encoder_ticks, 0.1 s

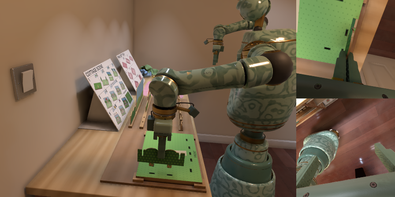R joints 31 121 -19 138 -92 89 -173, 283 -384 231, -1 0 -100, 0 -100 0, 110. L joints 80 99 -84 79 123 -94 25, 309 682 103, 0 1 -100, -29 96 1, 2. Torso joints 317. Base. Camera 143 1210 461, 35 -88 -32, -92 -39 3
2400,3420,1833,3615,1006,3062,81,110,2953,3171,1092,2944,3444,981,2328,2,317,0,0,2048

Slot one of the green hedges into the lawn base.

2400,3420,1833,3616,1006,3062,81,110,2947,3174,1084,2952,3440,999,2325,0,317,0,0,2048
